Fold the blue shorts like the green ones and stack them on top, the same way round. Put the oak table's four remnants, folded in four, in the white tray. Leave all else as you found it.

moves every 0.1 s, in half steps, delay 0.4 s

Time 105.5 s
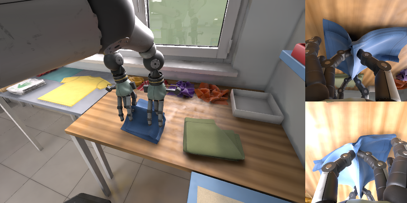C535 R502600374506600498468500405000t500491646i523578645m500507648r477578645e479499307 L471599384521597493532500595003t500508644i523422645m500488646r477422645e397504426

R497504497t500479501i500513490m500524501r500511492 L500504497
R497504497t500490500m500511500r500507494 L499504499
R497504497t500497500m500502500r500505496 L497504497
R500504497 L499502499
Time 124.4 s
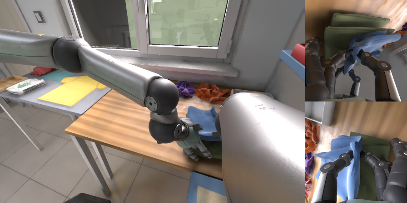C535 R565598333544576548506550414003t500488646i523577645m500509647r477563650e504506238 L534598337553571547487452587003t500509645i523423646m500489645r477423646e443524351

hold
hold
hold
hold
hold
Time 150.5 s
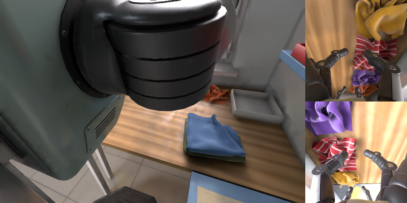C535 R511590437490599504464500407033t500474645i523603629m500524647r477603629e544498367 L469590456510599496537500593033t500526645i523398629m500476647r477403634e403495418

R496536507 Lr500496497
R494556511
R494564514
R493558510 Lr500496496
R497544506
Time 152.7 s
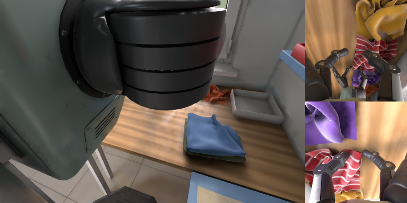C535 R509614441490599504464500407025t500478645i523603629m500520647r477603629e537512372 L469591456510599496537500593033t500526645i523398629m500476647r477397629e403495418

Rt500504500m500494499
Rt500504500m500494499
Rt500504500m500495500
Rt500504500m500496500
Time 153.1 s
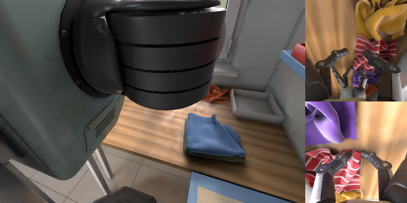C535 R509614441490599504464500407014t500482645i523603629m500514647r477603629e537512372 L469591456510599496537500593033t500526645i523398629m500476647r477397629e403495418

Rt500504500m500496500
Rt500504500m500495500
Rt500505500m500494500
Rt500506499
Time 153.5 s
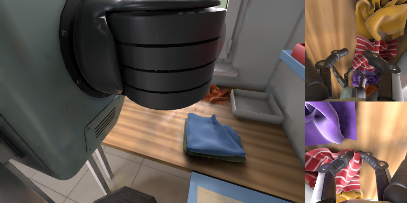C535 R509615441490599504464500407003t500486645i523603629m500507646r477603629e536513372 L469591456510599496537500593033t500526645i523398629m500476647r477397629e403495418

Rt500503499m500496498
Rt500514493i500497502m500478488r500497503
Rt500525486i500494505m500463475r500494505
Rt500532479i500494505m500454462r500494505
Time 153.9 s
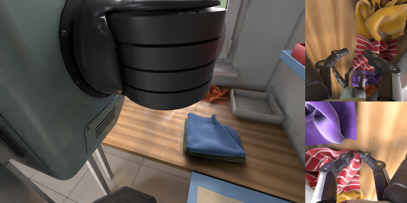C535 R509614441490599504464500407000t500488646i523603629m500506649r477603629e536513372 L469591456510599496537500593033t500526645i523398629m500476647r477397629e403495418

R499496496t500532480i500494505r500494505
R499482490i500494505r500494505
R501468484i500493505m500455463r500494505
R503464472i500493504r500493505
R503470460i500493504r500496503
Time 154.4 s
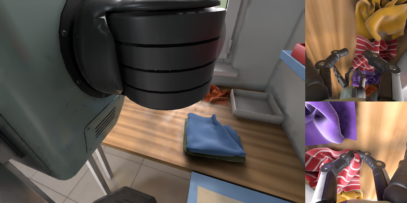C535 R509614441490599504464500407000t500489646i523597634m500505648r477598633e537513372 L469591456510599496537500593033t500526645i523398629m500476647r477397629e403495418

R503480452i500493504
R503488446i500493504r500499501e538486476
R503492443i500493504
R501494439i500494503
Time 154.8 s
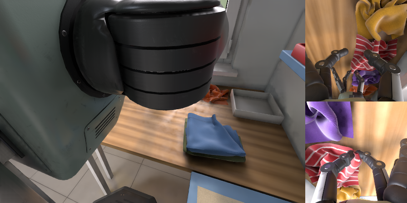C535 R510609438490599504464500407000t500489646i523590639m500505648r477591638e541509370 L469591456510599496537500593033t500526645i523398629m500476647r477397629e403495418

R500500432
R500496429
R500496421
R500498418
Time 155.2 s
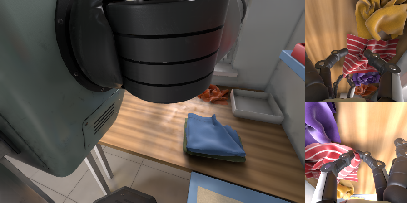C535 R510606428490599505464501407000t500489646i523582643m500505648r477589640e551506364 L469590456510599496537500593033t500526645i523398629m500476647r477397629e403494419

R498498431
R497498449
R499498473 L499498499
R499500490
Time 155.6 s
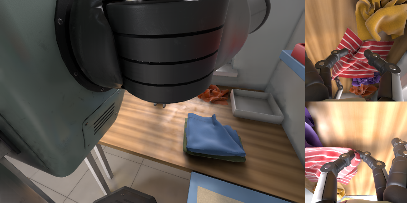C535 R510606412490599505464501407000t500489646i523578645m500505648r477589640e561506356 L469591456510599496537500593033t500526645i523398629m500476647r477397629e403494419

Ri500499500
hold
hold
hold
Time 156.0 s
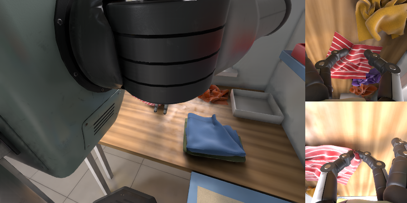C535 R510605401490599505464501407000t500489646i523578645m500505648r477589640e567506350 L469590456510599496537500593033t500526645i523398629m500476647r477397629e403494419

hold
R499498501
hold
hold
hold
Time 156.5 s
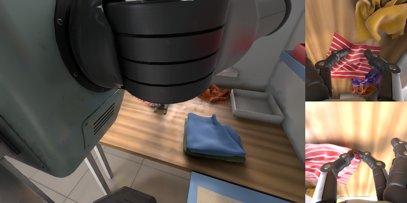C535 R510605401490599504464500407000t500489646i523577645m500505648r477589640e567506350 L469590456510599496537500593033t500526645i523398629m500476647r477397629e403494419

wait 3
L499506487500506500500
L499514476500514500500
L499524467500524500500
L499530462500530500500
L497532460500532500500
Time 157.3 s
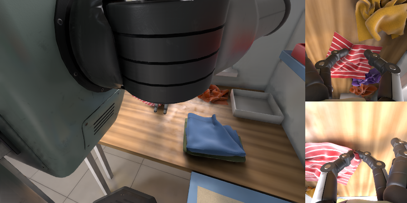C535 R510605401490599504464500407000t500489646i523577645m500505648r477589640e566506350 L469590456510599496537500593033t500526645i523398629m500476647r477397629e403494419

L497532463500532500500
L499530467500532500500
L501530473500532500500
L501528482500530500500
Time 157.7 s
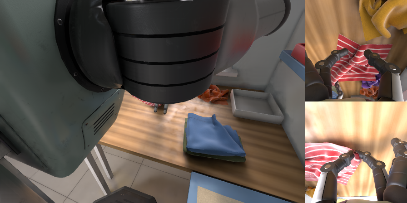C535 R510605401490599504464500407000t500489646i523577645m500505648r477589640e566506350 L469596449509599494554500584033t500526645i523398629m500476647r477397629e402496419

L500528486500524500500
L500526489501514499500
L500524492
L499524493500500500500
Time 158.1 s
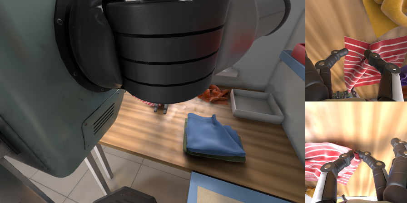C535 R510605401490599504464500407000t500489646i523577645m500505648r477589640e566506350 L469603443507599493570500571033t500526645i523398629m500476647r477397629e402498419

L499522496
L500518497
L500512497
L499504499
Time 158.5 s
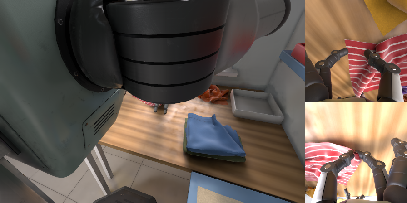C535 R510605401490599504464500407000t500489646i523577645m500505648r477589640e566506350 L469609441507599492578500562033t500526645i523398629m500476647r477397629e404501419

hold
hold
L499498499
hold
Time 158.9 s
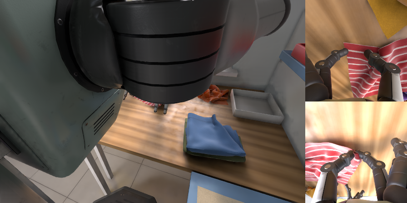C535 R510605401490599504464500407000t500489646i523577645m500505648r477589640e566506350 L469613441506599492578500562033t500526645i523398629m500476647r477397629e405503419

L499500499t500497500m500504500
Lt500496500m500505500
L499502499t500496500m500505500
L499502499t500496500m500505500
L499502496t500496500m500505500
Lt500496500m500505500
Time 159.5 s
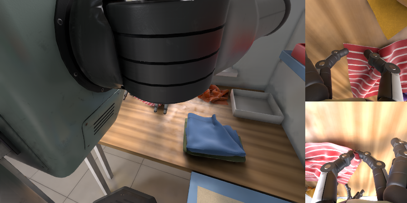C535 R510605401490599504464500407000t500489646i523577645m500505648r477589640e566506350 L469613441506599492578500562030t500525645i523398629m500477647r477397629e405504419

Lt500496500m500505500
Lt500496500m500505500
Lt500496500m500505500
Lt500496500m500504500
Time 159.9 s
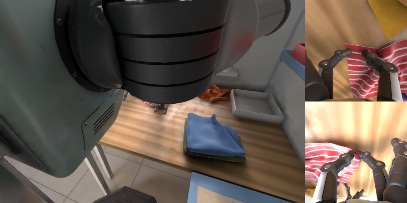C535 R510605401490599504464500407000t500489646i523577645m500505648r477589640e566506350 L469614441506599492578500562020t500520645i523398629m500483646r477397629e405504419

Lt500496500m500504500
Lt500496500m500504500
Lt500496500m500504500
Lt500496500m500504500
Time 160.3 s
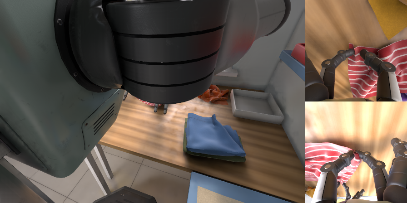C535 R510605401490599504464500407000t500489646i523577645m500505648r477589640e566506350 L469614441506599492578500562010t500516645i523398629m500489646r477397629e405504419

Lt500496500m500504500
Lt500496500m500505500
Lt500495500
Lt500494498m500509496
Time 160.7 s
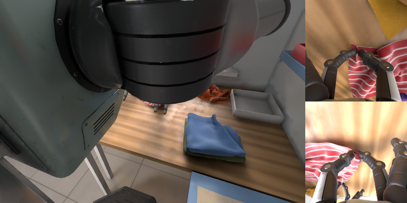C535 R510605401490599504464500407000t500489646i523577645m500505648r477589640e566506350 L469614441507599492578500562001t500512645i523398629m500494646r477397629e405504419

Lt500482491i500505504m500526485r500505504
Lt500472483i500506505m500540470r500506505
Lt500468480i500506505m500544465r500506505
Li500506505r500506505
Lt500469480i500506505m500543466r500506505
R499496499 L499498499i500507505r500507505
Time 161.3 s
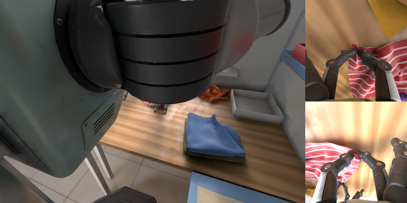C535 R510605401490599504464500407000t500489646i523577645m500505648r477589640e566506350 L469614441507599492578500562000t500511646i523400631m500494647r477400631e405504419

R499484499e497486503 L499488499i500507504r500507504e508486500
R499468499e496470504 L499472499i500504503r500507504e508470500
R499454499e496456504 L499454499i500505503r500507504e506458500
R499446496e497454503 L497446497i500505503r500507504e503454500
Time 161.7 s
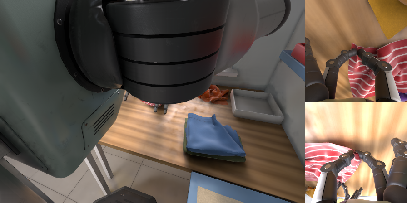C535 R510605401490599504464500407000t500489646i523577645m500505648r477589640e566506350 L469614441507599492578500562000t500511645i523407637m500495647r477407637e405504419

R497440497e499450501 L497440497i500502501r500507503e503448500
R499446499e497452503 L499444499i500502501e503452500
R500452500e497454503 L499450499i500502501r500504501e504458499
R499462499e497464503 L499462499e506466500
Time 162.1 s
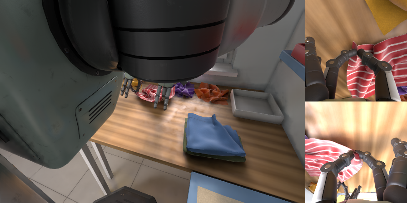C535 R510598401490599504464500407000t500489646i523577645m500505648r477589640e566500350 L469607441506599492578500562000t500511645i523413641m500495647r477415642e405498419

R499462499e497466503 L499464499i500502501r500501501e506468500
R499458499e497462503 L499460499e506464500
R500466497e496464504 L499464499i500502501e506468500
R500478497e497474506 L499478496e508476500
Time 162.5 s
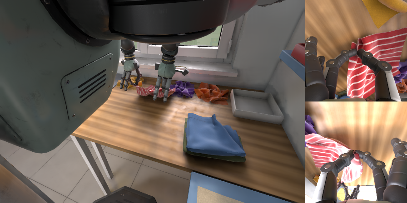C535 R510587401490599504464500407000t500489646i523577645m500505648r477589640e566489350 L469595441506599492578500562000t500511645i523416643m500495647r477422645e405486419

hold
hold
Li500501500
hold
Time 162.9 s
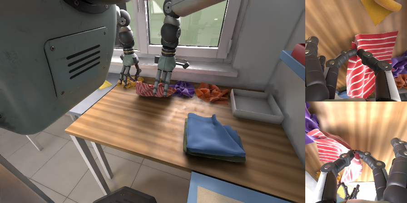C535 R510579401490599504464500407000t500489646i523577645m500505648r477589640e566481350 L469588441507599492578500562000t500511645i523418644m500495647r477422645e405479419

L499496499i500501500
Li500502501
L497496497
R494490497 L489486492500496500500i500502501
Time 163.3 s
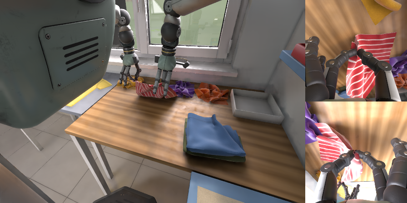C535 R510579401490599504464500407000t500489646i523577645m500505648r477589640e566480350 L469588441506599492578500562000t500511645i523420644m500495647r477423645e405477419

R490482496 L479472487500492500500
R483470494 L467458479500488500500
R477464492 L458448472499484499500
R477460489 L453444468499480499500
